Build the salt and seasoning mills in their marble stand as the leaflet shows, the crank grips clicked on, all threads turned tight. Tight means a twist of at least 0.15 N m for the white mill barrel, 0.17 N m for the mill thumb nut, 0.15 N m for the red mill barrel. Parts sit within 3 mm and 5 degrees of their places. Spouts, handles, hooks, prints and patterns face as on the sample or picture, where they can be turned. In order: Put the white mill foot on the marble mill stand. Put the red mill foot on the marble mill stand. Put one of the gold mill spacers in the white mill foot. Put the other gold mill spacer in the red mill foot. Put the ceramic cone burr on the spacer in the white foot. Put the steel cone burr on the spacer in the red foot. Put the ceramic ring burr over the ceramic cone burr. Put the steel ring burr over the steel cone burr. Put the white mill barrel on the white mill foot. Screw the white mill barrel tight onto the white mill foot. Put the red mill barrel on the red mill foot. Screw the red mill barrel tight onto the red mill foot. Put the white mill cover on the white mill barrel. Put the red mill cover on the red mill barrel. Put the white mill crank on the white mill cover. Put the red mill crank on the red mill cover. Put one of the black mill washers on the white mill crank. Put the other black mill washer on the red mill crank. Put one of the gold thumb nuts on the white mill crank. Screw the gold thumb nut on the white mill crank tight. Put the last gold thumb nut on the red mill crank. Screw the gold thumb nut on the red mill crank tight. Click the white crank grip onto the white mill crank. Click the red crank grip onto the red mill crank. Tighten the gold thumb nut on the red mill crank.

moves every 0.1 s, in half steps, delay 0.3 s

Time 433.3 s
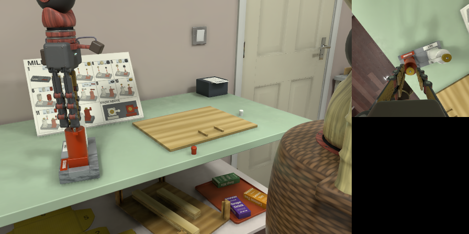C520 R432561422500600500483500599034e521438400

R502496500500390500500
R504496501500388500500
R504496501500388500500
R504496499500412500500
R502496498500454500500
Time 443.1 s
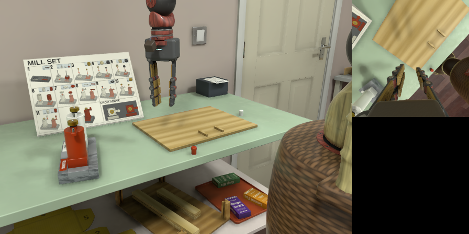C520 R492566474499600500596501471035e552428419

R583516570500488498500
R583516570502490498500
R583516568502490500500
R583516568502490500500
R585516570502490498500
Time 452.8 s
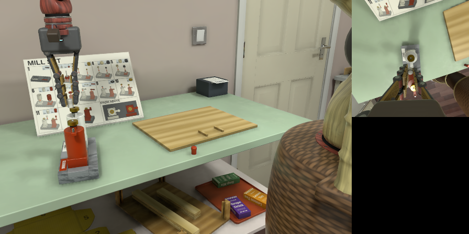C520 R425555440500600501597500523014e517442409

hold
R505496503
R507496504
hold
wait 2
R505500497
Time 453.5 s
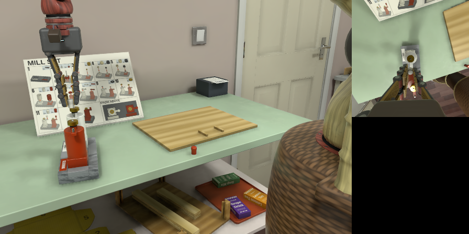C520 R425555441500600500597500523014e517442409

R507502497
R507504495
R507504495
R510506494
R510504494
R509502496
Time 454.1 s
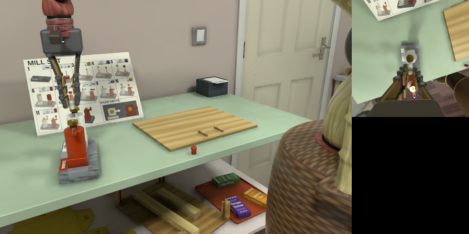C520 R426556440500600501597500523014e517442409

R507500497
hold
hold
hold
hold
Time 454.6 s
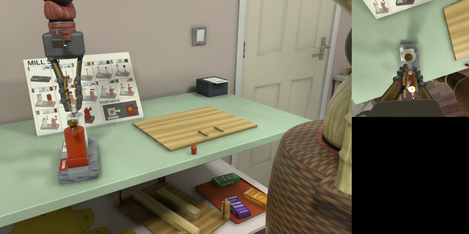C520 R427558439500600501597500523014e518442408

hold
R500500498
R499506496
R500508498
R502508498
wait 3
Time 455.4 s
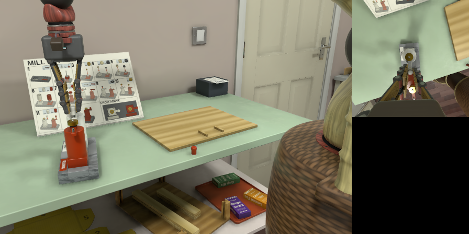C520 R426560439500600501597500523014e517443408

hold
R504506501
R504516501
R504522499
R504530499
R504538499
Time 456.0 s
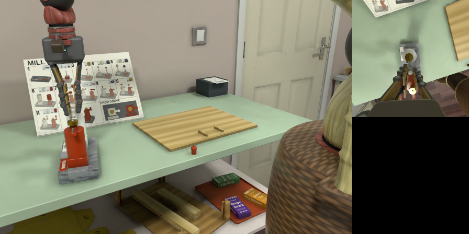C520 R426561439500600501597500523014e516443408

R504546501
R502544500
hold
hold
R509526498
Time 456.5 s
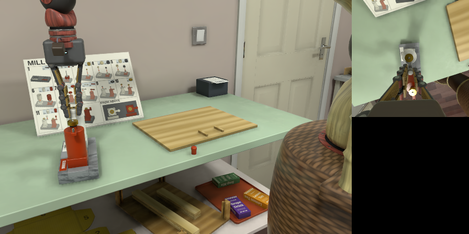C520 R426563439499600501597501523015e515446409

R509520498
R509512498
R509504498
R509494498
R509486498
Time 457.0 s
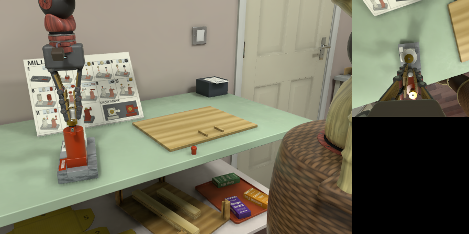C520 R426565439499600501597500523013e514446409

R507480497
R507478497
R504482499
R504490499
hold
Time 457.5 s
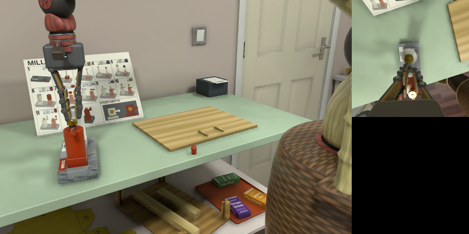C520 R426563439500600500597500523013e516444409

hold
R502502498
R504506499
R504506499
hold
hold
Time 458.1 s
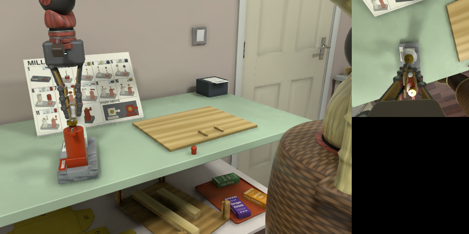C520 R426563439500600501597500523013e516444409

hold
R504494499500500500515
hold
hold
hold
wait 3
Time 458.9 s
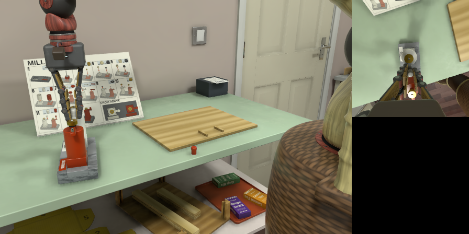C520 R426564439500600500597500523017e516444409

R502498500
hold
hold
hold
R504470499500500500505
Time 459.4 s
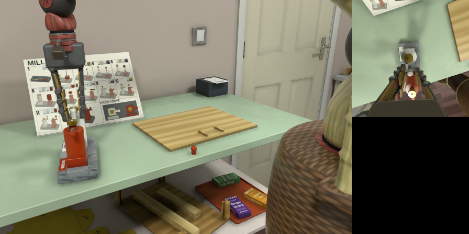C520 R426564439500600500597500523029e515445409

R504444499
R508424500
R520430500
R546454504
R572486508500498500500
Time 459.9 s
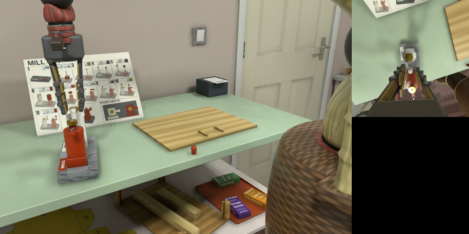C520 R427555439500600501597500523029e518441408

R592514508
R598526510
R598536510498498500500
R596540509
R596540509500498498500
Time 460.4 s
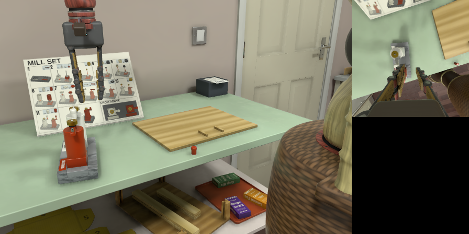C520 R444553441499600501597500524034e531432407

R597538507
R597538507
R597538507500498500500
R598538510
R598540510
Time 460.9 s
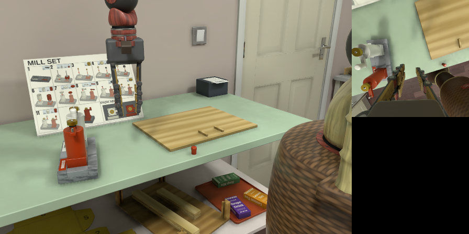C520 R468564443500600500597500525034e542428407

R600542510500498498500
R600542510
R596540509500498498500
R588538508
R566536507500498500500
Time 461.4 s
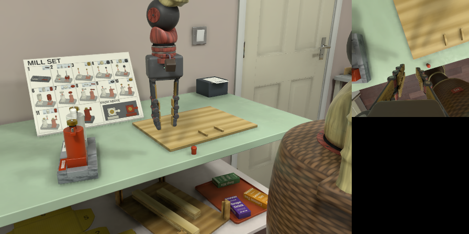C520 R493575446499600500596501527034e551426409

R544534504
R522524501
R510514500
hold
hold
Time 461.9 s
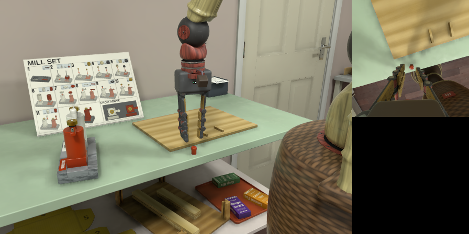C520 R507585448500600500596501528034e554428412

hold
R504512499
R504528499
R504534499
R502528500
R504520499
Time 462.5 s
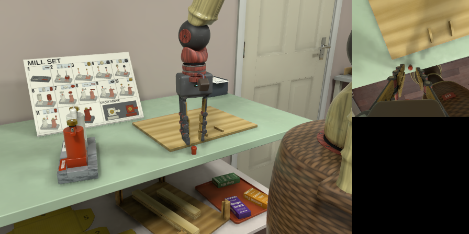C520 R508587448500600500596500528034e552430414

R504514499
hold
hold
hold
R502498498500500500476
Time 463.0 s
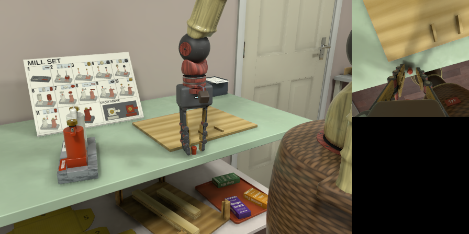C520 R508594448500600500596500528034e549433416

hold
hold
hold
hold
hold
hold
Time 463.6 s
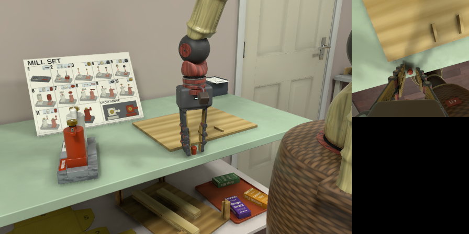C520 R508594448500600500596500528025e549433416

hold
R502496500500500500495
R502496500500500500504
hold
hold
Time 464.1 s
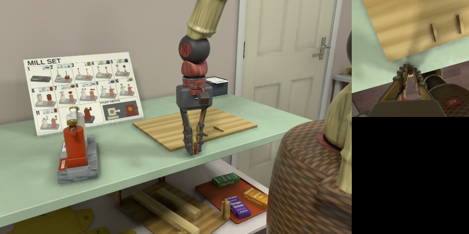C520 R508594448500600500596500528014e549433416

hold
hold
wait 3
R502472498
R500442498
R489410493
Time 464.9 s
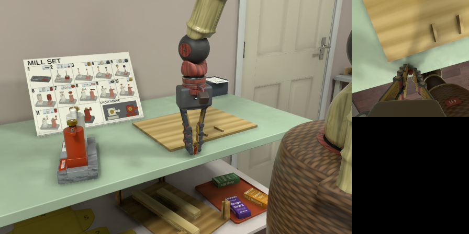C520 R508594448500600500596500528014e549433416

R478398487500498500500
R459400481
R446414474
R431434468498498498500
R422450464
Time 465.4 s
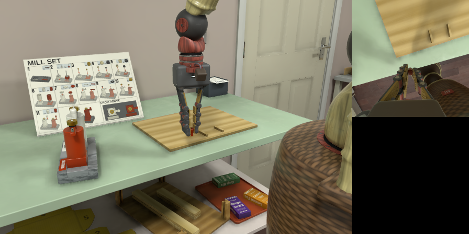C520 R503574446499600501596500529014e558423407

R419464461
R417472459
R417474459500498502500
R417476461
R417476461
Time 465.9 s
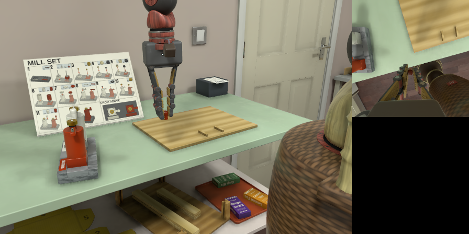C520 R483562436501600501596499530014e553422402

R415478460
R413478458498498502500
R413476458
R411476458500498502500
R409474457
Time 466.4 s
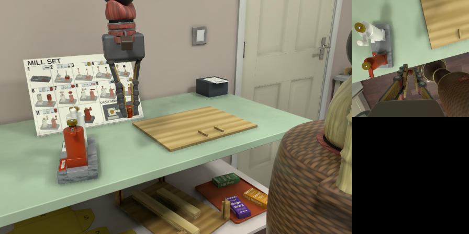C520 R459556425501600500595499531014e541425399

R415480458
R426486465
R448498474
R467504482499498504500
R487508493
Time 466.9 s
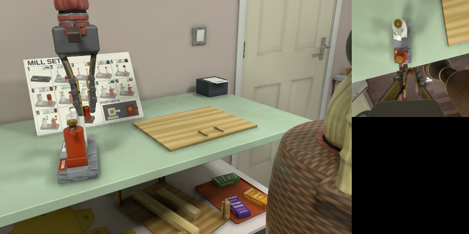C520 R439553415501600501595499532014e528431396

R498504498
R502500498
R502498498
Re489518502
hold
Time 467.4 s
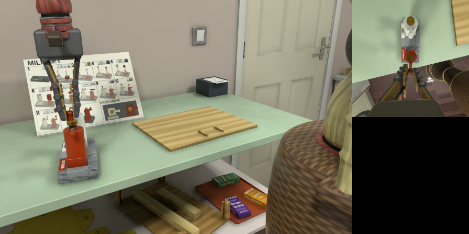C520 R434554413500600500595500532014e525433396

hold
R504498499500500500500
R505502497
R505504495
R505506495
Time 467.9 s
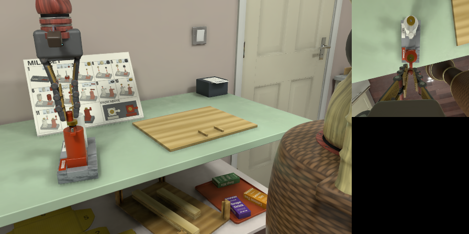C520 R433555413500600500595500532014e525434396

R507506495
R507506495
R505502495
R505500495
hold
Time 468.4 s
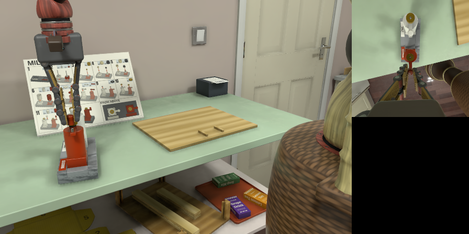C520 R434557412500600500595500532014e525434395

R504498499
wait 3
R502500500
R503506503
R503510503
R504508501
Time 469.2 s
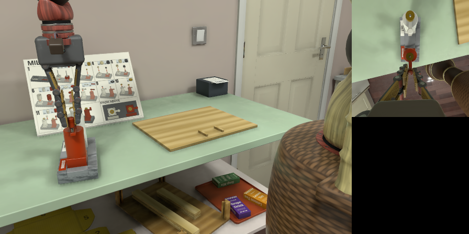C520 R434558412500600500595500532014e525435395

R502502498
hold
hold
hold
R502504500
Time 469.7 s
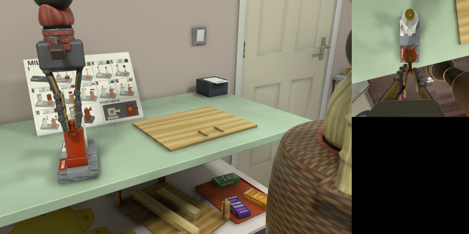C520 R434560412500600500595500532014e524436396

R502512500
R504520499
R504524499
R504530501
R504536501
R504536501
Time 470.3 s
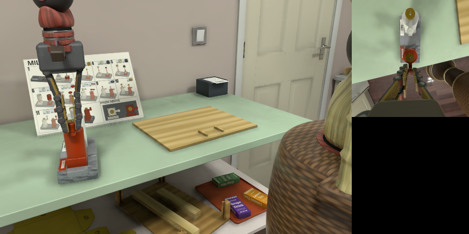C520 R434561412499600500595501532014e523436396

hold
hold
hold
R506514499
R506506499
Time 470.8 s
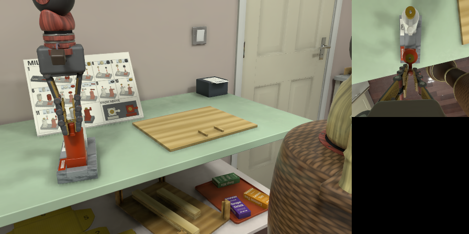C520 R434563412499600500595501532014e521438396

R506496499
R507488497
R507482497
R507480497
R506482499
